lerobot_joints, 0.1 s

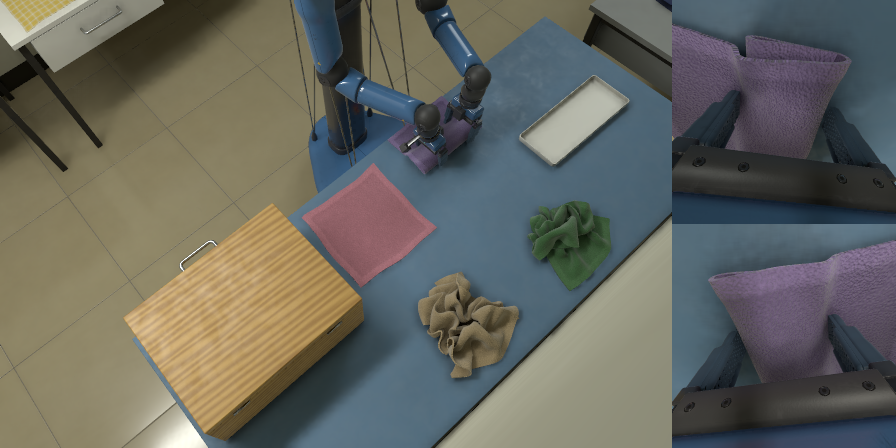R joints -19 -1 93 10 -88 -71, 411 -66 840, 0 17 -98, -100 0 0, 94. L joints -19 -1 92 9 -89 -71, 411 63 840, 0 -17 -99, 100 0 0, 94. Torso joints 787. Base. Camera 1049 -875 2425, -37 23 -90, 65 76 -7
{"right_j1.pos": -18.6, "right_j2.pos": -1.1, "right_j3.pos": 92.8, "right_j4.pos": 9.5, "right_j5.pos": -88.4, "right_j6.pos": -71.3, "right_grip.pos": 100, "left_j1.pos": -19.0, "left_j2.pos": -0.8, "left_j3.pos": 92.5, "left_j4.pos": 9.4, "left_j5.pos": -88.5, "left_j6.pos": -70.9, "left_grip.pos": 100, "t1.pos": 787.1, "forward.pos": 0.0, "left.pos": 0.0, "turn_left.pos": 0.0}

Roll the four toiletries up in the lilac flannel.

{"right_j1.pos": -18.5, "right_j2.pos": -0.8, "right_j3.pos": 92.4, "right_j4.pos": 9.5, "right_j5.pos": -88.3, "right_j6.pos": -71.3, "right_grip.pos": 97, "left_j1.pos": -18.9, "left_j2.pos": -0.5, "left_j3.pos": 92.1, "left_j4.pos": 9.4, "left_j5.pos": -88.5, "left_j6.pos": -71.1, "left_grip.pos": 97, "t1.pos": 787.1, "forward.pos": -0.1, "left.pos": 0.2, "turn_left.pos": 0.0}
